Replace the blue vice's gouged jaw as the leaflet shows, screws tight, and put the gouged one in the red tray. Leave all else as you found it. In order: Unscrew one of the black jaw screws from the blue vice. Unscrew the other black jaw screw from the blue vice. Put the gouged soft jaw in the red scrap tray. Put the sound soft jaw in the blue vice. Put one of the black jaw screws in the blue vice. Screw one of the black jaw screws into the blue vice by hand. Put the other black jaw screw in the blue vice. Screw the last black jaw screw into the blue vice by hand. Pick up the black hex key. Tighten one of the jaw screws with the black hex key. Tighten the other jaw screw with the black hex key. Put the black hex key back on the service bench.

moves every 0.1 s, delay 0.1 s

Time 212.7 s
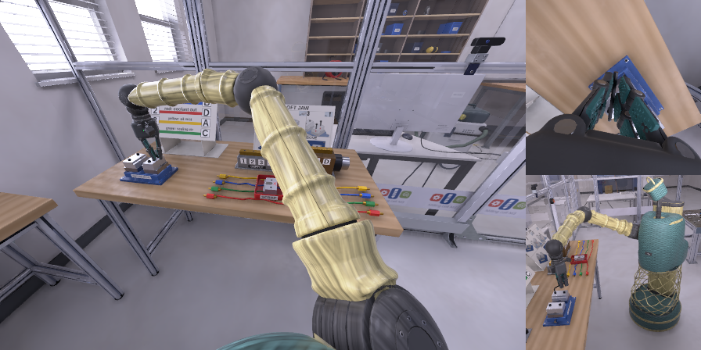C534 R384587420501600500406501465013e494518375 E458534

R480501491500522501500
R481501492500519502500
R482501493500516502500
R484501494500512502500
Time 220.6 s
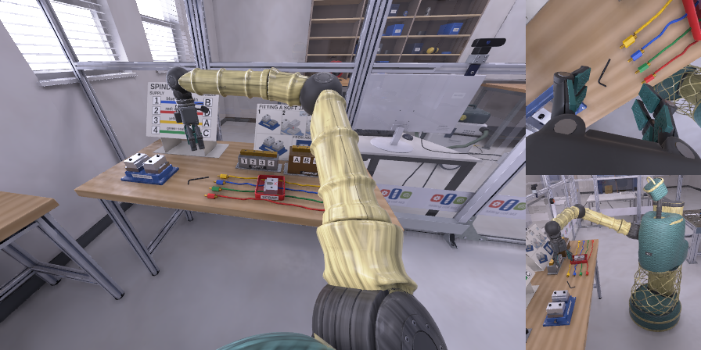C534 R431571419502600496547496412080e546520385 E458534

R501493498
hold
R500500499500500500500
hold
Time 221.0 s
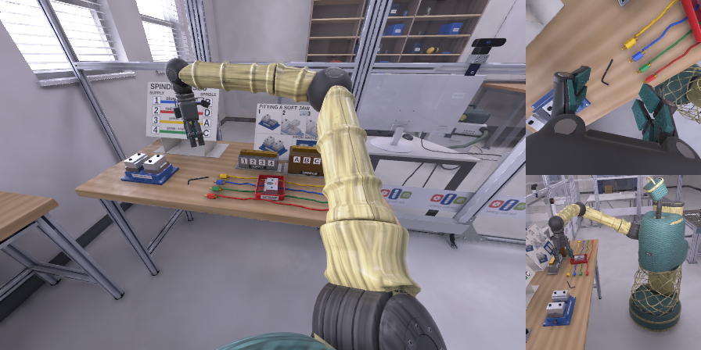C534 R432568418501600500547500412080e547519384 E458534

hold
R499500500
hold
hold
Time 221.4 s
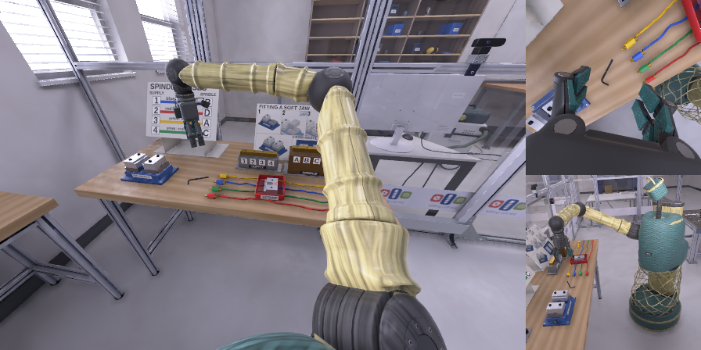C534 R432568418500600500547500412080e547519384 E458534

hold
hold
hold
hold
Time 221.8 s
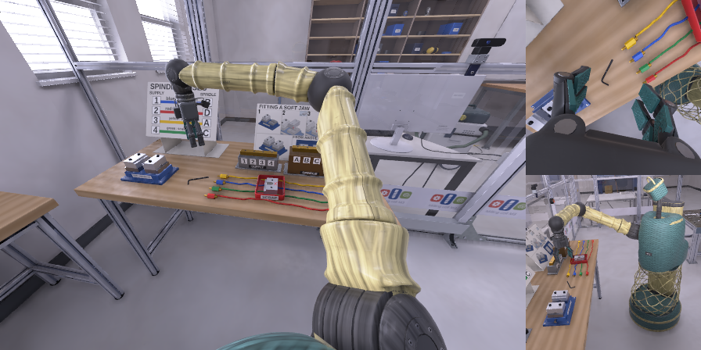C534 R432568418500600500547500412080e547519384 E458534

hold
hold
hold
hold
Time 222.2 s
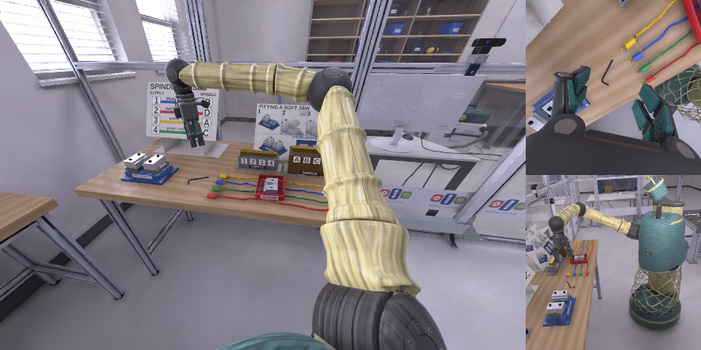C534 R432568418500600500547500412080e547519384 E458534

done
